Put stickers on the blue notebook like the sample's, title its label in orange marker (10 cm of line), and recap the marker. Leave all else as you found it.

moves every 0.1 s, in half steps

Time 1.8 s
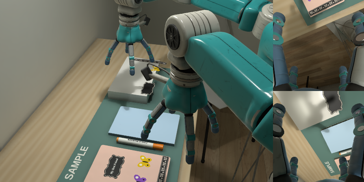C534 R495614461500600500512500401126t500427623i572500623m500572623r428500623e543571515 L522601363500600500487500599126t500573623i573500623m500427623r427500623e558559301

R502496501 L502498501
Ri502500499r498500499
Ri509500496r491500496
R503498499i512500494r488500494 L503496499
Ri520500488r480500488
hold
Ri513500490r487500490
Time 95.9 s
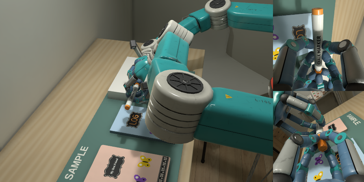C534 R502621440476501403480598506007t500494621i512500623m500514624r493500621e578595518 L497620424451586512424464446016t500514622i516500621m500484622r486500622e517571345

R498496483491500464500i458507454r535507467 Lt502471477i460499462m506540464r535499468
R499498478490500466500i458507454r535507467 Lt502471477i460499462m506540464r535499468
R500498477494498478500i458507454r535507467 Lt502471478i460499463m506540465r535499469
R500496477i458507454r535507467 Lt502471478i460499463m506540465r535499469
R501496478i458507454r535507467 Lt502471477i460499462m506540464r535499468
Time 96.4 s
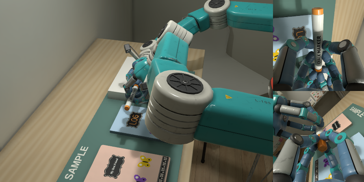C534 R501621438475501403499600501007t500494621i512500623m500514624r493500621e576594516 L497621423451586511424464446016t500514622i516500621m500484622r486500622e517571345

R503496483498500499500i458507454r535507467 Lt502471478i460499463m506540464r535499469
R506496494i458507454r535507467 Lt502471478i460499463m506540464r535499469
R509496505i458507454r535507467 Lt502471478i460499463m506540464r535499469
R507496508i458507454r535507467 Lt502471478i460499463m506540464r535499469
R507496508i458507454r535507467 Lt502471478i460499463m506540464r535499469
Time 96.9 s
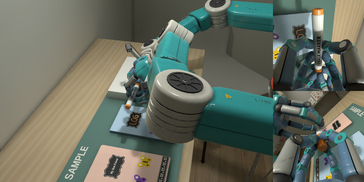C534 R502621440475501403500600501008t500493621i512500623m500514624r493500622e577594518 L498620424451586512423464447016t500514622i516500621m500484622r486500622e517571346

R504498505i458507454r535507467 Lt502471478i460499463m506540464r535499469
Ri458507454r535507467 Lt502471478i460499463m506540464r535499469
R502498501i458507454r535507467 Lt502471478i460499463m506540464r535499469
Ri458507454r535507467 Lt502471478i460499463m506540464r535499469
Rt500510494i462505463m501458459r530503475 Lt502471478i460499463m506540464r535499469
R503498499t500504498i485502492m501482490r511503494 Lt502471478i460499463m506540464r535499469
R501498498t500499500i501500500m500501500r499500500 Lt502471478i460499463m506540464r535499469
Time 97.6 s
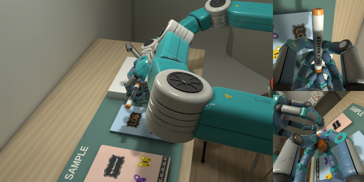C534 R502621440475501403500600501008t500493621i513500623m500515624r493500622e578594518 L498620424451586512423464447016t500514622i516500621m500484622r486500622e517571346

Rt500498500i502500500m500502500r498500500 Lt502471478i460499463m506540464r535499469
Rt500496500i503500500m500502500r497500500 Lt502471478i460499463m506540464r535499469
Rt500496500i503500499m500503499r497500499 Lt502471478i460499463m506540464r535499469
Rt500489501i507500499m500506499r489500500 Lt502471478i460499463m506540464r535499469
Rt500488501i507500499m500504499r489500500 Lt502471478i460499463m506540464r535499469
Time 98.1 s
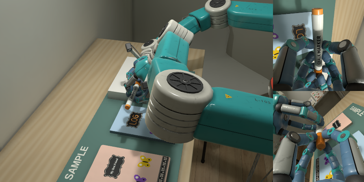C534 R502621440475501403500600501019t500487622i518500623m500519624r488500622e578594518 L498620424451586513424464446016t500514622i516500621m500484622r486500622e517571346

Rt500489501i504500500r491500501 Lt502471478i460499463m506540464r535499469
R501496498t500496501i501500501r496500501 Lt502473479i461499465m507538466r534499471
R499498495t500501501 Lt502475482i463499469m508536470r531498475
R496500491t500504500i497500500m500495499r503500500 Lt502476484i465499472m508534473r529498478
Rt500505500i494500500m500494500r504500500 Lt502477485i466499474m508533475r528498480
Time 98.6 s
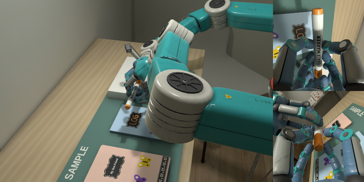C534 R501622439475500403500600501029t500479623i521500623m500521623r480500623e577595517 L498620424451586513423464446016t500514622i516500621m500484622r485500622e517571345

Rt500506500r504500500 Lt502478486i467499475m508532477r527498481
Rt500505500i495500500m500495500r504500500 Lt502478486i468498476m509531478r526498482
Rt500505500i494500500m500495500r504500500 Lt502479486i468498477m509531478r525498482
Rt500505500i494500500m500494500r505500500 Lt502479486i469498477m509530478r525498482
Rt500501500i494500500m500495500r505500500 Lt502479487i469498478m509530479r525498483
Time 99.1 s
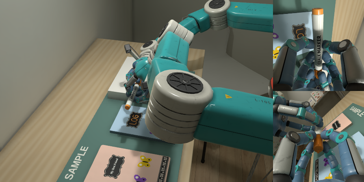C534 R501622439475500403500600500015t500485624i515500624m500514623r485500623e577595517 L498620424451586513423464446017t500514622i516500621m500484622r485500622e517571345

Rt500499499i498500499m500494499r505500500 Lt502479487i469499478m509530479r525498483
Rt500499499i499500499m500499499r503500500 Lt502479487i470499478m509530479r525498483
Rt500512494i485500491m500486492r512500493 Lt502479487i470499478m509530480r524498484
Rt500521489i473500483m500476483r523500484 Lt502479487i470499478m509529480r524498484
Ri473500483m500476484r523500484 Lt502479487i470499479m509529480r524498484
